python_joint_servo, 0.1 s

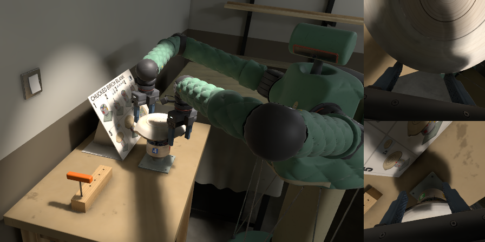R joints 104 44 -97 114 -82 88 -55, 704 -141 176, 2 0 -100, -82 -56 -2, 66. L joints 114 34 -105 125 104 -78 30, 584 29 170, 2 0 -100, -84 -55 -2, 79. Torso joints 630. Camera 823 977 739, -22 -87 -45, -98 20 10
right.servo_j([1.815, 0.770, -1.688, 1.987, -1.424, 1.541, -0.966])
right.gripper.move(0.066)
left.servo_j([1.987, 0.598, -1.838, 2.184, 1.807, -1.356, 0.530])
left.gripper.move(0.079)
torso.move(0.630)

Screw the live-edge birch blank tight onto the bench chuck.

right.servo_j([1.838, 0.771, -1.663, 1.974, -1.391, 1.573, -0.989])
right.gripper.move(0.074)
left.servo_j([2.010, 0.609, -1.809, 2.181, 1.846, -1.384, 0.517])
